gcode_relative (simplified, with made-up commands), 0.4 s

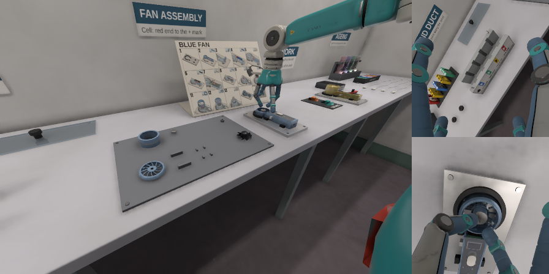R 452 -584 49, -1 0 -100, -67 -74 1, 12, tips 0 -13 123, 96 0 109, 0 12 123, -95 0 110. L 268 372 369, 69 -37 -62, -46 -89 1, 126, tips 0 73 123, 73 0 123, 0 -73 123, -73 0 123. Base. Head -38 32. Camera 147 -55 247, 67 -53 -52, -62 -79 0

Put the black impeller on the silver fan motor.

T1 G91 G1 X-1.4 Y4.2 Z21.8 A-0.6 B-0.7 C0.0 S45.7
T1 M100 (thumb) 0.0 -19.4 -0.1
T1 M100 (middle) 0.0 20.1 -0.2
